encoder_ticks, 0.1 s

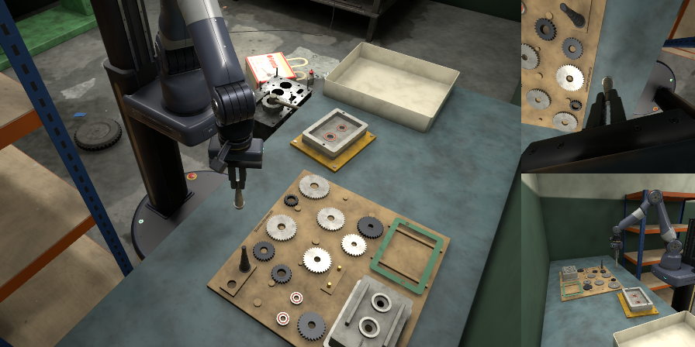R joints 31 32 93 0 55 28, 425 -217 157, 0 0 -100, -85 -52 0, 9. Torso joints 520. Base. Camera 800 -662 811, -39 56 -73, 82 58 0
2396,2412,3111,2044,2668,2366,9,520,0,0,2048

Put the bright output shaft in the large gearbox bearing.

2322,2375,3162,2047,2656,2438,0,521,0,0,2048
